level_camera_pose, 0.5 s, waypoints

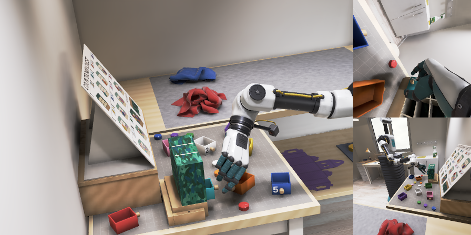R 44 700 1158, -59 80 -9, 14 0 -99, 30, tips 15 16 124, 15 78 126, 6 43 74, -10 40 66, -22 39 59. Base. Camera 772, -5 40 92, 99 11 0
R511675540441580491514500401030t500500500i500500500m500500500r500500500l500500500 B500500500

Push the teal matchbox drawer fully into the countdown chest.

R510675544444582492515500401019t500505500i500493500m500501500
